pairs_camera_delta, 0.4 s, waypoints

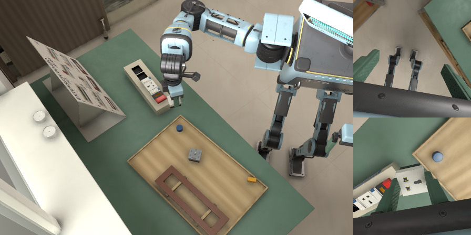R -7 -74 1303, 4 52 85, 25 82 -51, 44. L 528 107 1016, 4 52 85, -97 -17 15, 110. Base. Camera 1204, -4 -52 -85

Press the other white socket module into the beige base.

R: position x=-62 y=-63 z=+43 rotation rx=+1.5 ry=+17.4 rz=+28.8 grip=-10 | L: position x=+0 y=+0 z=+0 | base forward=+0 left=+0 turn_left=+0.0
